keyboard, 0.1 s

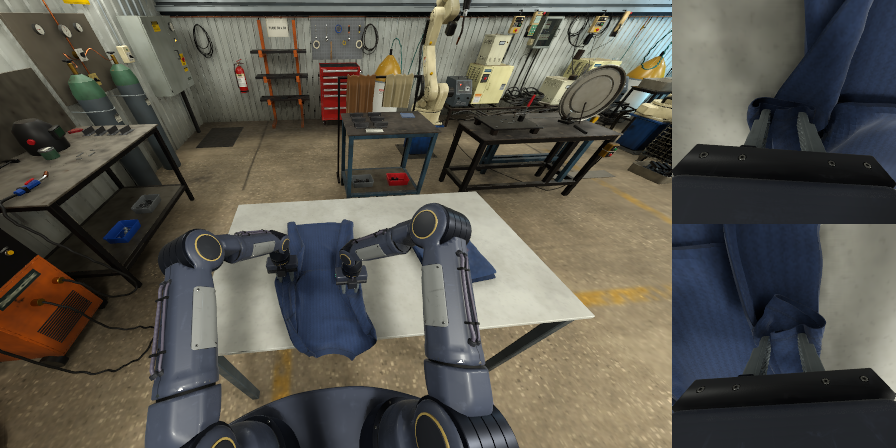R 53 780 464, 0 100 0, 100 0 10, 36. L -203 787 518, 0 100 0, 100 0 10, 35. Base. Camera 1606, 0 68 73, 100 0 0

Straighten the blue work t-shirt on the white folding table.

R> a1 x8 L> d1 x10
